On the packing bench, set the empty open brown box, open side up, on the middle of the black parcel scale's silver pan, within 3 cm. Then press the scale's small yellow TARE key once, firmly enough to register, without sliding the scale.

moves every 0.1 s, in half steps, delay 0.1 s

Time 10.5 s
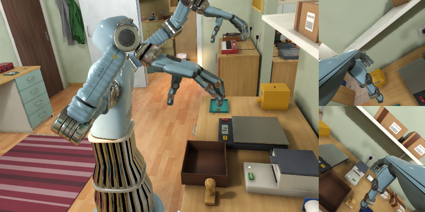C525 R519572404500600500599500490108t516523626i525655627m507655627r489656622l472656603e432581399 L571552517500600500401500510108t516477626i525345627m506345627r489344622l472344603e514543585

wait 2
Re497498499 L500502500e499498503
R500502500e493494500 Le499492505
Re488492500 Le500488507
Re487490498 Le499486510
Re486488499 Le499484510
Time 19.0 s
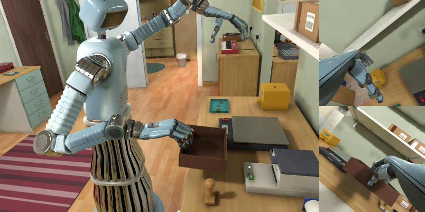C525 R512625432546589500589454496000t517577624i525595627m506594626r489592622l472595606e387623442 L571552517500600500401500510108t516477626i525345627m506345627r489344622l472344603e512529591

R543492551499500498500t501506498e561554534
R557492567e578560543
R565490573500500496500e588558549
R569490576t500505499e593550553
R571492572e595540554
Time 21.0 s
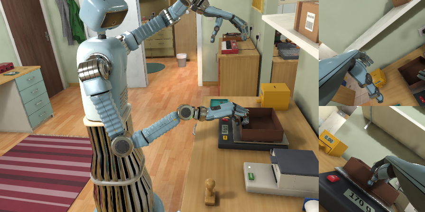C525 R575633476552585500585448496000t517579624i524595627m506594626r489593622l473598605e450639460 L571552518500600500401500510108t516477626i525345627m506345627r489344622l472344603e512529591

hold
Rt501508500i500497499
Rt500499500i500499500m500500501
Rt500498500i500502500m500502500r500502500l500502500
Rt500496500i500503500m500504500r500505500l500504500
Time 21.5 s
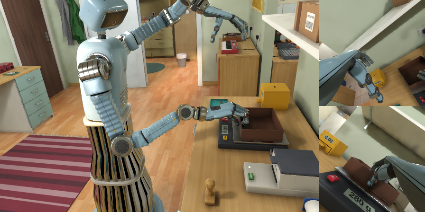C525 R575633476552585500585448496002t517577624i525597627m506595627r489593623l473598605e450639460 L571552518500600500401500510108t516477626i525345627m506345627r489344622l472344603e512529591

Ri500503500l500504500
hold
Rt500497500i500506500m500506500r500505500l500506500
Rt500497501i500508500m500510501r500511500l500509501
Rt499498502i500507500r500511500l500508501
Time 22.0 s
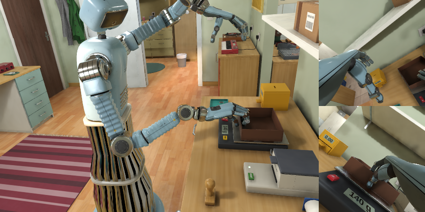C525 R575634476552585500585448496014t517573625i525604627m506603627r489602623l473607606e450639460 L571552518500600500401500510108t516477626i525345627m506345627r489344622l472344603e512529591

Rt500500503i500504500
R500490500t500493501i500507500m500507500r500507500l500507500
R500474500
R499458498t500496499
R496446498t499495500
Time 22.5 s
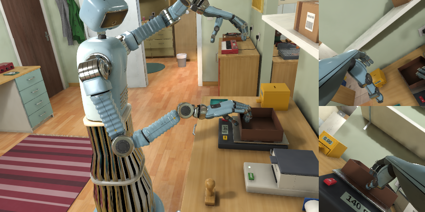C525 R575629476552585500585448496029t517567627i525613627m506613627r489613623l472617606e452638459 L571552518500600500401500510108t516477626i525345627m506345627r489344622l472344603e512529591

R478448490500500504500t499495501
R451460475500498512500t499495499
R431480464499496519500t500502498
R421502458500496523500
R420520456498496524500t501503499
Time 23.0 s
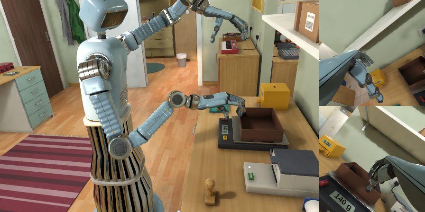C525 R561621468541591500591459498033t516564627i525613627m506613627r489614623l472617606e448635447 L571552518500600500401500510108t516477626i525345627m506345627r489344622l472344603e512529591

R422534457499496526500
R426540459499496526500
R432542463499496526500
R443538468499496526500
R456532475500496523500t500499500
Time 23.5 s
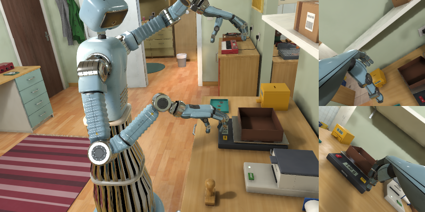C525 R541631458519598500598481502031t516565627i525613627m506613627r489614623l472617606e434631435 L571552518500600500401500510108t516477626i525345627m506345627r489344622l472344603e512529591

R472522484499498514500
R487510494500500507500
hold
R500498500
hold
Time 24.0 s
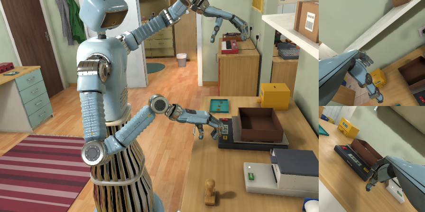C525 R537634456512599500599488503032t516565627i525613627m506613627r489614623l472617606e432629432 L571552518500600500401500510108t516477626i525345627m506345627r489344622l472344603e512529591

Rt504502500i500505501m500501501
Rt530515495i501524504m500514505r500507502l500501500
Rt550535478i504563487m500548506r499533504l497511500
R500500500t548551457i503571472m499581486r496560496l491532495
Rt518556445i503560459m498582463r492577467l486546483
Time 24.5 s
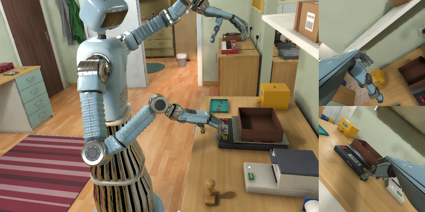C525 R537634456512599500599488503054t567598606i528673618m507664633r488648627l469631606e432629432 L571552518500600500401500510108t516477626i525345627m506345627r489344622l472344603e512529591

Rt493542455m498549466r493553468l488538479
Rt485522477i500512485r496528472l493523480
Rt490507495i500501498m500501498
Rt497498507i501492512m500470527r500493508l499502497
Rt493492515i503484521m500399535r504435541l503473523
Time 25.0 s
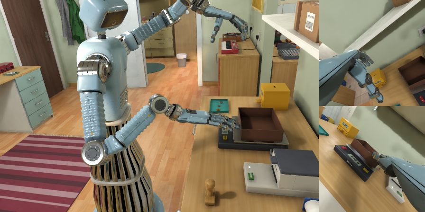C525 R537634456512599500599488503049t560638565i529701593m505705608r481702593l457672582e432629432 L571552518500600500401500510108t516477626i525345627m506345627r489344622l472344603e512529591

Rt485487518i503471531m501360488r508373520l515416526
Rt477486515i502477522m501390445r509373463l520393488
Rt482489508m501452442r504424435l515420451
Ri500491507r501479454l509468454
Rt496496502m500498491r501498485l504496481
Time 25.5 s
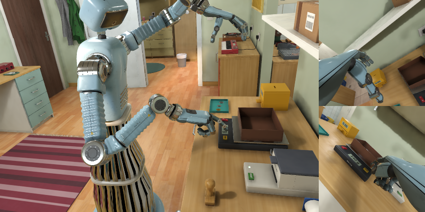C525 R537634456512599500599488503000t536621585i532671624m506562576r490558570l478558564e432629432 L571552518500600500401500510108t516477626i525345627m506345627r489344622l472344603e512529591

Rm500500493l502500496
R500506500t499499500m500501494r500500497l501500497
R501518502m500500497
R499526503m500500499r500500497l500500498
R498526501l500500498
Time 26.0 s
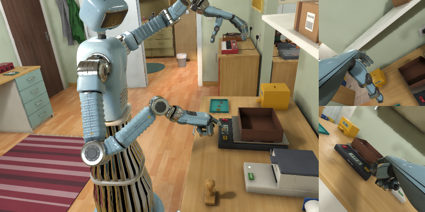C525 R537637456512599500599488503000t534619585i532667627m506562569r491558564l479557559e430630434 L571552518500600500401500510108t516477626i525345627m506345627r489344622l472344603e512529591

R498522501l500500498
R500520500
R500516500
R498514501499500498500
R500512500i499500500
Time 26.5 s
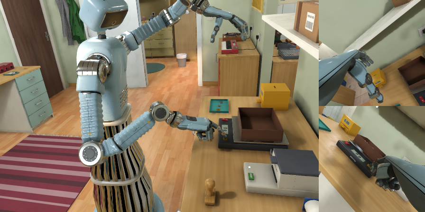C525 R537642456513599500599487503000t534619585i532668627m506562569r491558563l478557557e427631435 L571551518500600500401500510108t516477626i525345627m506345627r489344622l472344603e512529591

R500510500501500502500
Ri499498500
Ri500498501
Ri500497501
R500494500i500497502
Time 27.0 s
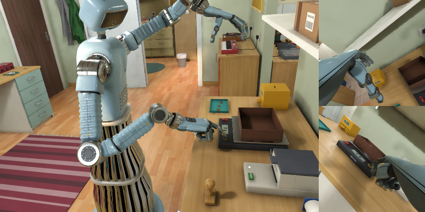C525 R537642456514599501599486503000t534619585i532669626m506562569r491558563l478557557e426632436 L571552518500600500401500510108t516477626i525345627m506345627r489344622l472344603e512529591

R499474498i500496502
R496454493
R488438484i500499501
R481442479i500501500
R479456475i500502500
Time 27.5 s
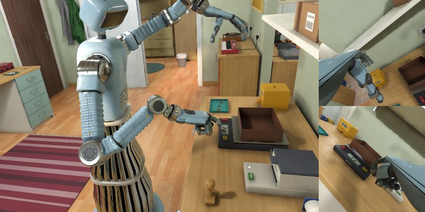C525 R534630453513599501599487503000t534619585i532666628m506562569r491558563l478557557e430628430 L571552518500600500401500510108t516477626i525345627m506345627r489344622l472344603e512529591

R486472480
R492488491
hold
hold
hold
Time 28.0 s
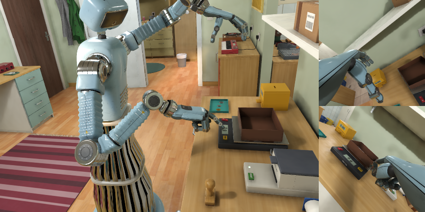C525 R532627450512599501599488503000t534619585i532667627m506562569r491558563l478557557e429626427 L571552518500600500401500510108t516477626i525345627m506345627r489344622l472344603e512529591

hold
hold
R500500500
hold
R500500500
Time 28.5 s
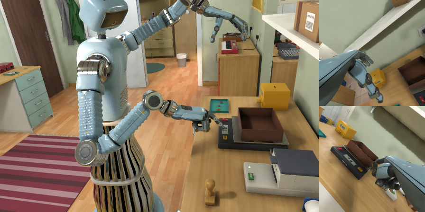C525 R532627450512599501599488503000t534619585i532667627m506562569r491558563l478557557e429626427 L571552518500600500401500510108t516477626i525345627m506345627r489344622l472344603e512529591

hold
hold
hold
hold
hold
hold
hold
hold
hold
hold
hold
hold
R500500500
done
